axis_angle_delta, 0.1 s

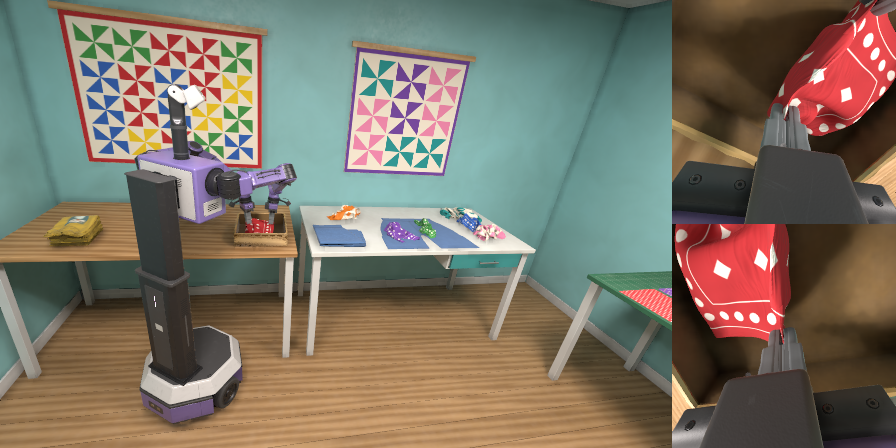R 534 -136 91, -10 6 -99, 81 58 -5, 3. L 459 -30 93, 7 -9 -99, -52 -86 4, 4. Base. Camera -969 -1169 881, 85 35 -39, 41 -91 9

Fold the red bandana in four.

right position: 2.4 1.6 -2.1; rotation: -0.81 0.50 0.32 0.7; gripper: 0.4
left position: 2.2 1.8 -2.1; rotation: -0.80 0.60 0.07 0.7; gripper: 0.2
base: 0.0 0.0 0.0
